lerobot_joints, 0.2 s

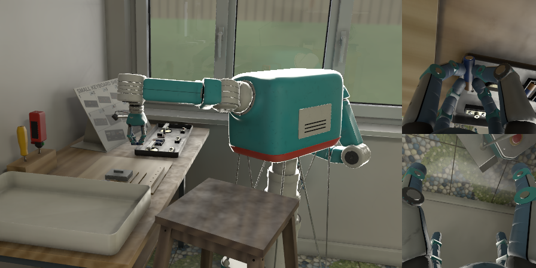R joints -31 6 -16 132 0 -97 0, 152 -253 553, -2 2 -100, 99 13 -2, 126, tips 0 -73 123, 72 0 123, 0 72 123, -72 0 123. L joints 73 78 -75 101 -87 78 49, 470 388 791, 0 0 -100, 98 19 0, 15, tips 0 13 122, 15 0 123, 0 -15 123, -14 0 122. Torso joints 316. Base. Camera -889 1157 1291, 74 -61 -29, -63 -78 3
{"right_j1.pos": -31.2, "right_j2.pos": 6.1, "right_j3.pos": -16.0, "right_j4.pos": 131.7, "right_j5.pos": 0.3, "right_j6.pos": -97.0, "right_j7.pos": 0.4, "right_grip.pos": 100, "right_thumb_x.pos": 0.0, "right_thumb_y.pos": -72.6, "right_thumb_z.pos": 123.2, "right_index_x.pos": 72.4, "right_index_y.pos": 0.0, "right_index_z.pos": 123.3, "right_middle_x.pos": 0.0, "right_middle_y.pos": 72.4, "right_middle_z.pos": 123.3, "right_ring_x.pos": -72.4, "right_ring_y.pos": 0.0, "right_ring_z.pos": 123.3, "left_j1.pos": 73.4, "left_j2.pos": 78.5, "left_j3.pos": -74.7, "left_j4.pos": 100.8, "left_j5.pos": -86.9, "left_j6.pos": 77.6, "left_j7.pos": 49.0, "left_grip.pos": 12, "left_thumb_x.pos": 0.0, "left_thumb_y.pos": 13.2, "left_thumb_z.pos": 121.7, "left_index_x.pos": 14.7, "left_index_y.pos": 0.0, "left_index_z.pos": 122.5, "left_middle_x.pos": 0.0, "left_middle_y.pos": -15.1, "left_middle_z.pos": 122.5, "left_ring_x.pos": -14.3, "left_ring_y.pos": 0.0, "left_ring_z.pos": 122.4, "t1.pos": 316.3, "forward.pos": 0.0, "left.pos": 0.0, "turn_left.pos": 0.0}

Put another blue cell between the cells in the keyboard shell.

{"right_j1.pos": -31.2, "right_j2.pos": 6.1, "right_j3.pos": -16.0, "right_j4.pos": 131.6, "right_j5.pos": 0.3, "right_j6.pos": -96.9, "right_j7.pos": 0.4, "right_grip.pos": 100, "right_thumb_x.pos": 0.0, "right_thumb_y.pos": -72.5, "right_thumb_z.pos": 123.2, "right_index_x.pos": 72.4, "right_index_y.pos": 0.0, "right_index_z.pos": 123.3, "right_middle_x.pos": 0.0, "right_middle_y.pos": 72.3, "right_middle_z.pos": 123.3, "right_ring_x.pos": -72.3, "right_ring_y.pos": 0.0, "right_ring_z.pos": 123.3, "left_j1.pos": 76.2, "left_j2.pos": 70.4, "left_j3.pos": -75.2, "left_j4.pos": 96.8, "left_j5.pos": -88.0, "left_j6.pos": 78.9, "left_j7.pos": 49.4, "left_grip.pos": 0, "left_thumb_x.pos": 0.0, "left_thumb_y.pos": 2.2, "left_thumb_z.pos": 115.6, "left_index_x.pos": -6.3, "left_index_y.pos": -1.0, "left_index_z.pos": 109.5, "left_middle_x.pos": 0.0, "left_middle_y.pos": 5.7, "left_middle_z.pos": 109.6, "left_ring_x.pos": 6.7, "left_ring_y.pos": -1.0, "left_ring_z.pos": 109.4, "t1.pos": 316.8, "forward.pos": 0.1, "left.pos": 0.0, "turn_left.pos": 0.0}
